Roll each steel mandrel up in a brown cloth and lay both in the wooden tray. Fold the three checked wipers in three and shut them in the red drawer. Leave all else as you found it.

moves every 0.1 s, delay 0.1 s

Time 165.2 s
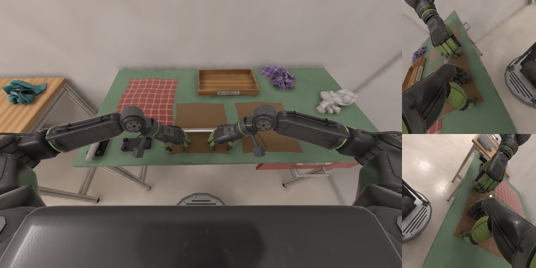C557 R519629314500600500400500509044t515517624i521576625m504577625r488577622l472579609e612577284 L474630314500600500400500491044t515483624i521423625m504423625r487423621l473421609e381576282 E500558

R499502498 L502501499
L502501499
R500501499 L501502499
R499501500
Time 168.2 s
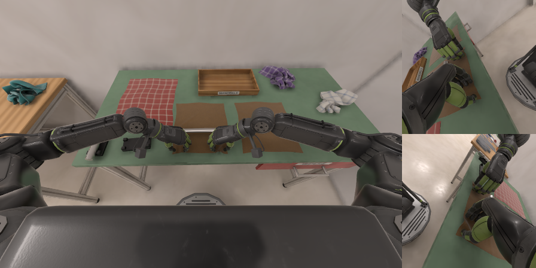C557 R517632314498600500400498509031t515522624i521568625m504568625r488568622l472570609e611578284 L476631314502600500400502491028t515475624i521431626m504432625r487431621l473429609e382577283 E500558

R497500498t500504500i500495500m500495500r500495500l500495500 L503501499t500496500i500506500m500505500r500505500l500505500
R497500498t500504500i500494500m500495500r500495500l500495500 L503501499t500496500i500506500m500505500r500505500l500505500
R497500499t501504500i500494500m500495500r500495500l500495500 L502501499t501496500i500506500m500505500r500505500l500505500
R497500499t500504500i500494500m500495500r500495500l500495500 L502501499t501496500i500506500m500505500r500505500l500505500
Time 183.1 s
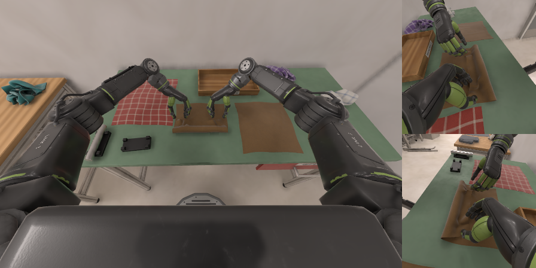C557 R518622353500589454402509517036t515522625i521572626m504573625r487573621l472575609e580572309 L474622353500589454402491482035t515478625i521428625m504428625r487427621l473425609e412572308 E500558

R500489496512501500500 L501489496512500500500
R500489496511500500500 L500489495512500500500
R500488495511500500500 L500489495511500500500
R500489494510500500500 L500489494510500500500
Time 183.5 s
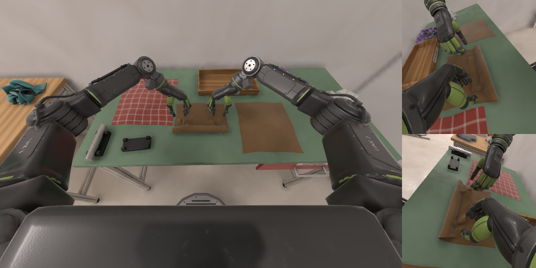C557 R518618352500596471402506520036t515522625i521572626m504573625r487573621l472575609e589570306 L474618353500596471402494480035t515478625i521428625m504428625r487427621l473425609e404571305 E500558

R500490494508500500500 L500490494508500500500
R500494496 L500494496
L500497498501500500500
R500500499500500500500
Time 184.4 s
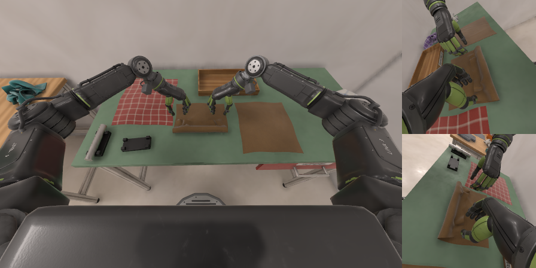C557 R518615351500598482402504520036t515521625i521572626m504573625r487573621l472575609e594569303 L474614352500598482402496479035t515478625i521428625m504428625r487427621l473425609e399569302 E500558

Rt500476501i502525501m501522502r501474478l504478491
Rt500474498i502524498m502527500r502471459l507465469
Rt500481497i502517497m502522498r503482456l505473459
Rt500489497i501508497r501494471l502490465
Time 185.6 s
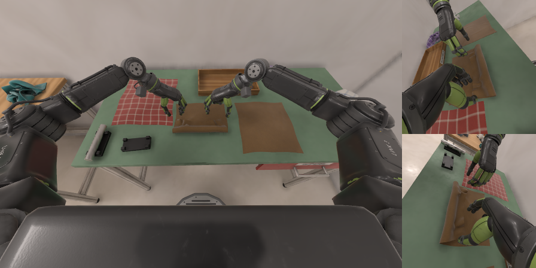C557 R516615349499599485405504532072t515505625i523591626m506592626r490540566l478539560e597569302 L469613350501599485403497475035t515478625i521428625m504428625r487427621l473425609e395569299 E500558

R492498492503514498500t501510500i500496500m500496500r500500499l501500498 L483496490503496501500
R491498492504515498500t500503500m500495500r500501500l501500500 L483495491503496500500e482493484
R491498492504516499500t500502499i500498499m500495499r500500501 L482495490504495500500
R491499491503517499500t500499500i500497500m500497500r500500501l500500501e500496501 L482495490504495501500
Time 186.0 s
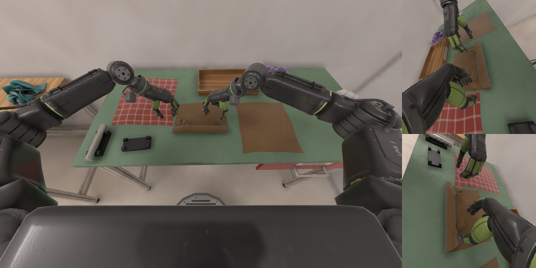C557 R513614347499600490415504552060t515511625i523586626m506585626r490540566l479539559e599568301 L462612346501600490405498469035t515478625i521428625m504428625r487427621l473425609e387567292 E500558

R490499491504517499500t500503500i500499500m500498500 L483496489504495501500
R490499492504517499500t501514499i500494500m500493499r500500498l500500498 L484495489504495500500
R490500492503518498500t500501500i500499500m500499500r500500499l500500499 L484495490504495500500
R490500493503518498500t500495500i500499500m500502500r500500501l500500501 L485495490503495501500
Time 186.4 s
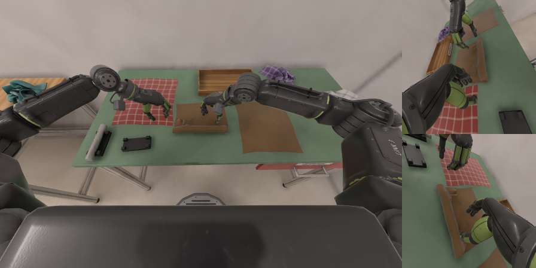C557 R508614344499600496431502572049t516518624i523583625m506580625r490540565l479539559e599567301 L454610342501600497408499462035t515478625i521428625m504428625r487427621l473425609e379565284 E500558

R489499494504518499500r500500501l500500501 L487496490502495501500
R490500494503518500500 L488496490501495500500
R491502494503517501500 L489496491500495500500
R491504494503517501500 L489496492500495500500
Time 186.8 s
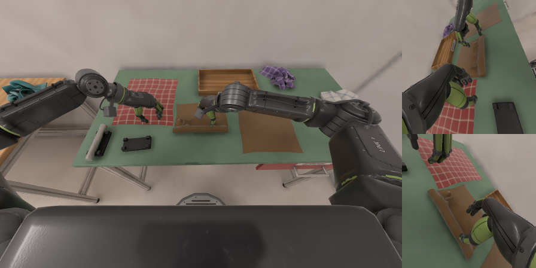C557 R504615342500600501453499588058t515510625i523583626m506583625r490540566l479539560e593570305 L448609339500600499411500454035t515478625i521428625m504428625r487427621l473425609e374562276 E500558

R491504495502517501500 L491496492500495500500
R492505495502516500500e479507508 L492496492500495501500
R493506496502515500500 L493497492500496501500
R493506496502514500500 L494497493500496500500
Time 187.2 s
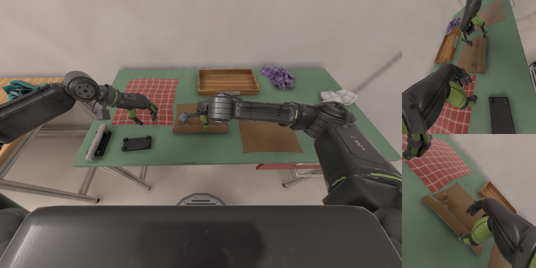C557 R500617340499600505476495597058t515510625i523583626m506583625r490540566l479539560e585574308 L444608336500600499415500448035t515478625i521428625m504428625r487427621l473425609e371560270 E500558

R493506497502513500500 L494497494500496500500
R494505497502512500500 L496497494500497500500
R495505497502511501500 L497498495500497500500
R497503498501507500500 L499499496
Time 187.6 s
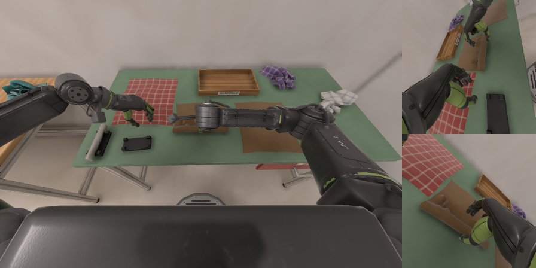C557 R497619339500600507493493600058t515510625i523583626m506583625r490540566l479539560e576578309 L441607334500600500417500444035t515478625i521428625m504428625r487427621l473425609e369559266 E500558

L500499498
hold
hold
hold
hold
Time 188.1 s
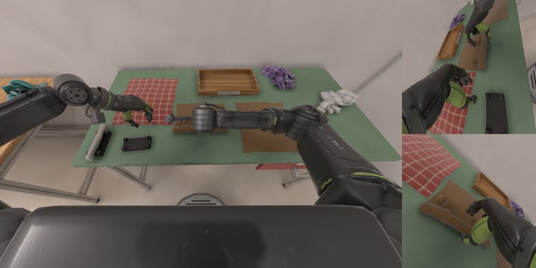C557 R496620339500600508500492600058t515510625i523583626m506583625r490540566l479539560e573580310 L441607333500600499418500443035t515478625i521428625m504428625r487427621l473425609e369559265 E500558

R501499499
R501499500 L502499499
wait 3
R502503499
R502506499
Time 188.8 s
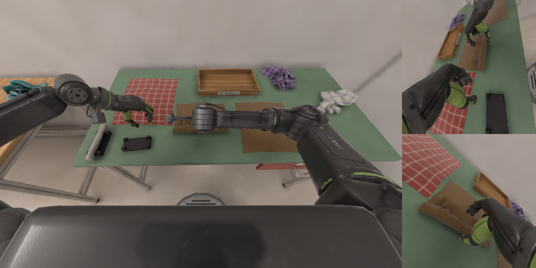C557 R496620339500600508500492600058t515510625i523583626m506583625r490540566l479539560e573580310 L441607333500600499418500443035t515478625i521428625m504428625r487427621l473425609e369559265 E500558

R502508499499500501500
R502509500
R502510500499500500500
R502511499499500500500
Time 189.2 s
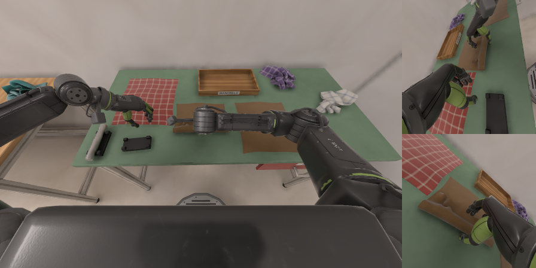C557 R497625340500600507500493600058t515510625i523583626m506583625r490540566l479539560e574582309 L441607333500600499418500443035t515478625i521428625m504428625r487427621l473425609e369559266 E500558

R502511499499500500500e500502499
R502510500
R501508500499500500500
R501506499
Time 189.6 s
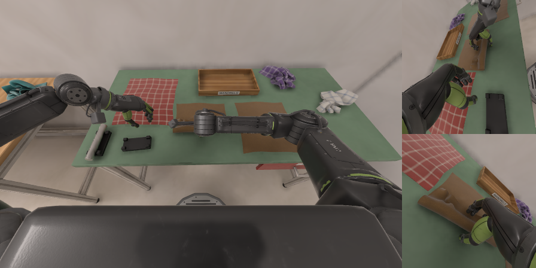C557 R497629340500600506500494600058t515510625i523583626m506583625r490540566l479539560e575583308 L441607333500600499418500443035t515478625i521428625m504428625r487427621l473425609e369559265 E500558

R501503499
hold
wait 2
Rt500506500i500495500m500495500
hold
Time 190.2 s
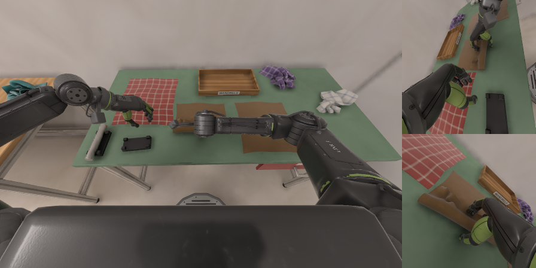C557 R497631340500600505500495600058t515510625i523583626m506583625r490540566l479539560e575584307 L441607333500600499418500443035t515478625i521428625m504428625r487427621l473425609e369559265 E500558

Ri500495500m500495500
Rt500504500i500495500m500495500
Rt500504500i501495500m500495500
Rt500504500i501495500m500495500
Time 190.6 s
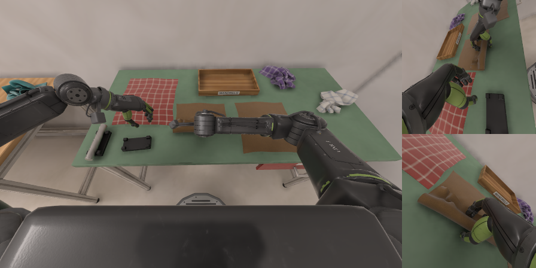C557 R497631340500600505500495600046t515516625i523577626m506577625r490540566l479539560e575584307 L441607333500600499418500443035t515478625i521428625m504428625r487427621l473425609e369559265 E500558

Rt500504500i500494500m500495500
Rt500504500i500494500m500495500
Rt499505500i500494500m500495500
Rt499505500i500494500m500495500
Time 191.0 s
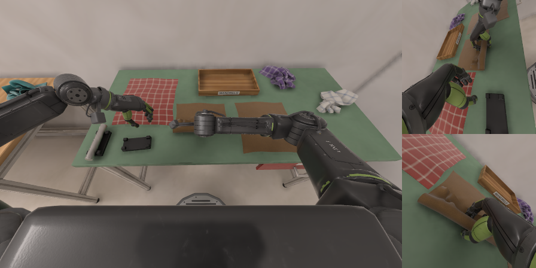C557 R497631340500600505500495600034t516521625i524569626m506570625r490540566l479539560e575584307 L441607333500600499418500443035t515478625i521428625m504428625r487427621l473425609e369559265 E500558

Rt500505500i500494500m500495500
Rt500506500i500493500m500495500
Rt500507499i500492499m500495499
Rt500503499i499496499m500494499
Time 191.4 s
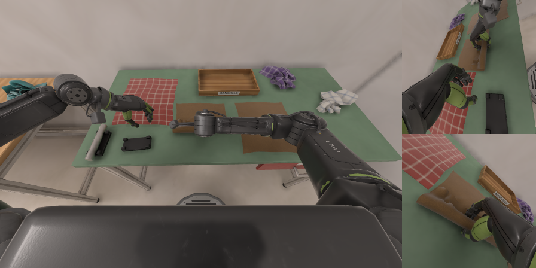C557 R497631340500600505500495600027t515524625i524566626m506566626r490540566l479539560e575584307 L441607333500600499418500443035t515478625i521428625m504428625r487427621l473425609e369559265 E500558

R501500498m500494499
Rm500494499
Ri499496499m500498499
Rt501516497i499491498m500493497r500500499l500500499
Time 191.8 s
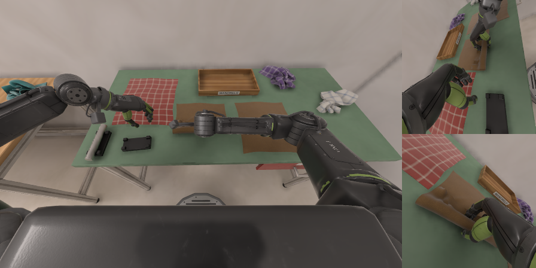C557 R497631340500600505500495600027t515522625i524564626m506564626r490540566l479539560e575584307 L441607333500600499418500443035t515478625i521428625m504428625r487427621l473425609e369559265 E500558

Rt502527492i498486495m499488494r500500497l501500497
Rt503534488i497482493m499484493
Rr500500497l501501497
Rr500500497l501500497
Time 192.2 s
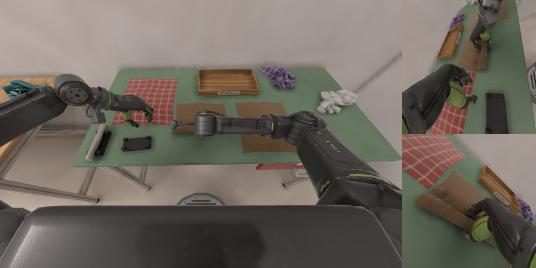C557 R497631339500600505500495600025t515524625i524564626m506564626r490540564l479539557e575584307 L441607333500600499418500443035t515478625i521428625m504428625r487427621l473425609e369559265 E500558

Rr500500497l500500498
Rt504534488i498482494r500500497l500500498
Rm499484493r500500497l500500498
Rl500501498
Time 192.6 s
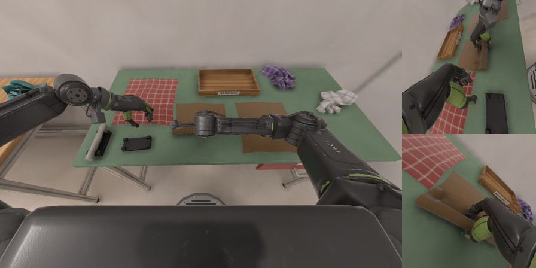C557 R497631339500600505500495600024t514524625i523563626m507563626r490540561l479539555e575584307 L441607333500600499418500443035t515478625i521428625m504428625r487427621l473425609e369559266 E500558

Ri497482494r500501498l500501498
hold
Rl500501499
R501497499t504535488r499501499
R501495500499500500500l500501499
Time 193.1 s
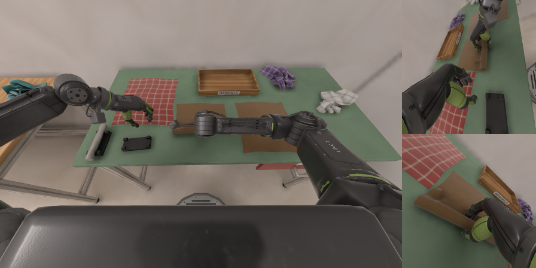C557 R497631339500600505500495600024t515524625i525563626m507563626r491541557l478541552e575584307 L441607333500600499418500443035t515478625i521428625m504428625r487427621l473425609e369559266 E500558

R501493500498500500500m499483493r499501499
R501490500498500500500i496481493r500502499
R500488500498500501500
R500487501498500501500m498483492
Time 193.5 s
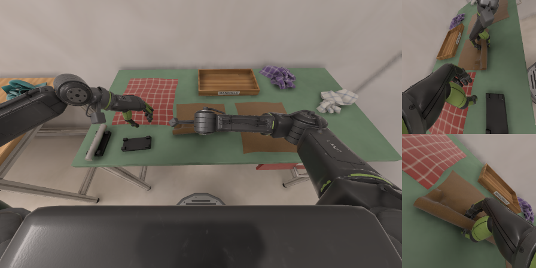C557 R497629339500600502500498600025t514523625i524563626m507563626r490542556l478542551e575583307 L441607333500600499418500443035t515478625i521428625m504428625r487427621l473425609e369559265 E500558

R501488501497500500500t504537487i497480493m498483492
R501488501495500500500
R500488502494500500500
R500488502494500500500m499482491
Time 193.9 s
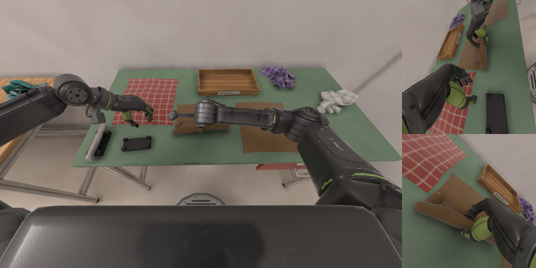C557 R497625340500600496500504600006t516535623i522555624m506557624r490543556l478542551e574581309 L441607333500600499418500443035t515478625i521428625m504428625r487427621l473425609e369559265 E500558

R501491502494500500500i499489496m499492497
R502492503494500500500t503518492
R502492503494500500500
R501492502494500500500t502520491i497488495m500491496
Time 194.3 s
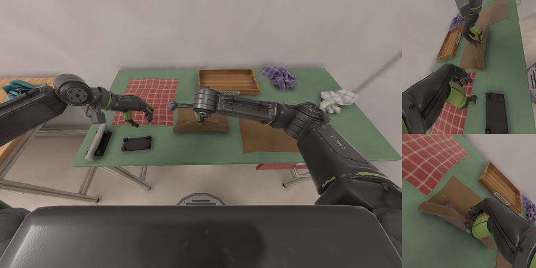C557 R497622342500599487500513599000t516541621i524552624m505552622r490543556l478542551e573579310 L441607333500600499418500443035t515478625i521428625m504428625r487427621l473425609e369559265 E500558

R500492502495500500500t502520491
R500493502496500500500t502521491i497487495m500490496e498493503
R501495502497500500500
Rt502522490i496487494
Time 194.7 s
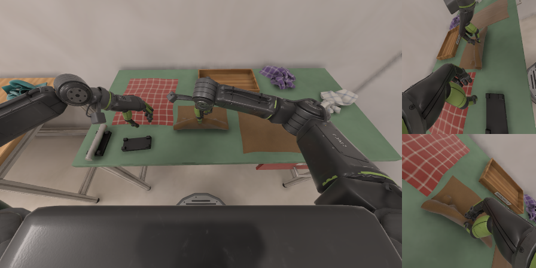C557 R497619343500598480500520598000t516541622i525551625m506552623r490543556l478542551e572576311 L441607333500600499418500443035t515478625i521428625m504428625r487427621l473425609e369559265 E500558

Rt502523489i495487494m499489494
hold
Ri495486494
Rt501524489
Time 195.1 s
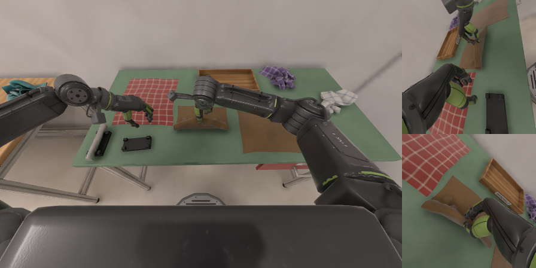C557 R497619343500598479500521598000t517541622i526551625m509551624r490543556l478542551e572576312 L441607333500600499418500443035t515478625i521428625m504428625r487427621l473425609e369559265 E500558

hold
Rm496489494
R501499500i494486494m496488494
R501500502
R501501505
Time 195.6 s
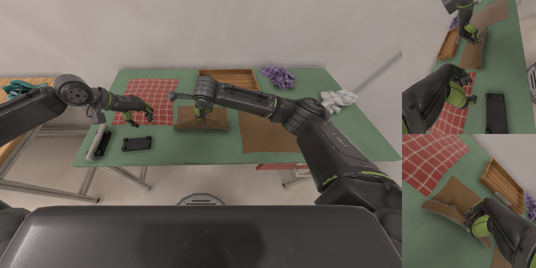C557 R497619343500598479500521598000t517542623i527551625m503547622r490543556l478542551e572576312 L441607333500600499418500443035t515478625i521428625m504428625r487427621l473425609e369559265 E500558

R501502506
R501502506
R501503506
R501504506
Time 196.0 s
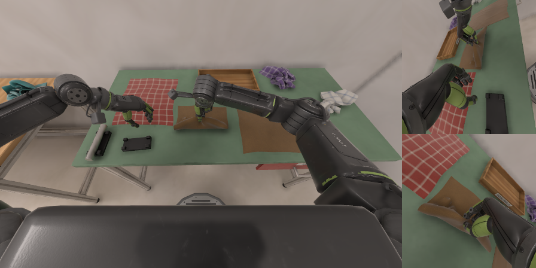C557 R497620346500598479500521598000t517542623i527551625m503547622r490543556l478542551e572576312 L441607333500600499418500443035t515478625i521428625m504428625r487427621l473425609e369559265 E500558

R501505505
R501506504
R501505503
R501504502
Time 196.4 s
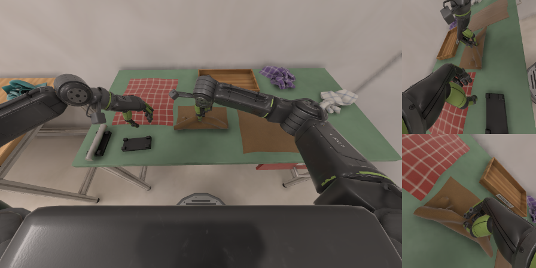C557 R497623349500598479500521598000t517542623i527551625m503547622r490543556l478542551e571577311 L441607333500600499418500443035t515478625i521428625m504428625r487427621l473425609e369559265 E500558

hold
hold
hold
R501498499t501522490i493488495m502494496
R501497499501500500500t499507497i496499499m502504500r500498502l501499503
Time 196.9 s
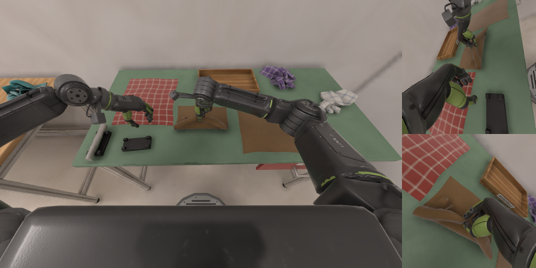C557 R497624349500598479500521598000t517542623i527551625m503547622r490543556l478542551e571577311 L441607333500600499418500443035t515478625i521428625m504428625r487427621l473425609e369559265 E500558

R501496499502500500500t498485502i499516501m502520503r500498506
R501497499502500500500t497475502i499524500m502525503r500498509l501498507
R501497499502500501500t498474502i499518500m502521502l500499504
R501497499t499486500i499512499m501512500r500500504
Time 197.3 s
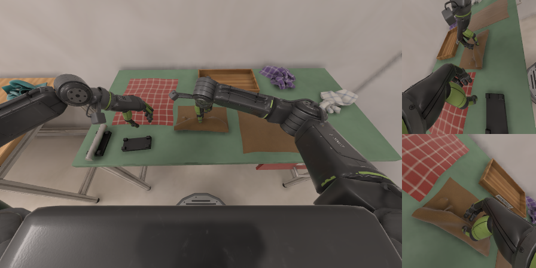C557 R497623349500598481500519598030t515525624i525570626m506569625r490540563l479540556e571577311 L441607333500600499418500443035t515478625i521428625m504428625r487427621l473425609e369559265 E500558

R501498499501500500500i499504499l500500502
Rr500500501
hold
Rl500500501
Rt500501500
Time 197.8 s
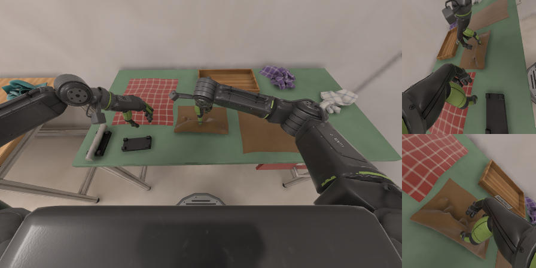C557 R497623349500598482500518598046t515516624i523577625m506577625r490540566l479539559e571577311 L441607333500600499418500443035t515478625i521428625m504428625r487427621l473425609e369559265 E500558

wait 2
R501496499504500500500
R501493498508500500500
R501491497510500500500
R501490498511500500500
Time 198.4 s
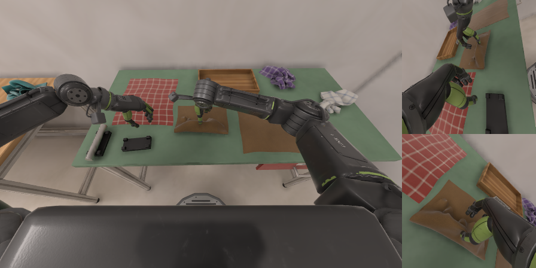C557 R497622349500599486500514599045t515517624i523577625m506577625r490540566l478539559e572577311 L441607333500600499418500443035t515478625i521428625m504428625r487427621l473425609e369559265 E500558

R501490498512500500500
R501490498512500500500
R501491498510500500500e502496501
R501493498508500500500
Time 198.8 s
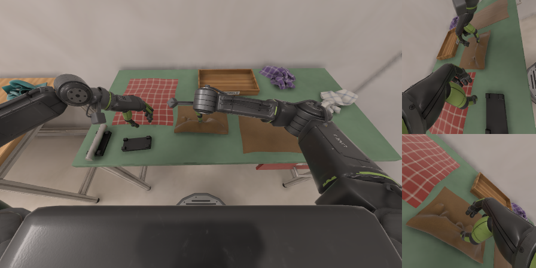C557 R497617350500600505500495600045t515517624i523577625m506577625r490540566l478539559e574577311 L441607333500600499418500443035t515478625i521428625m504428625r487427621l473425609e369559265 E500558

R501495499505500500500
R501498499
hold
hold
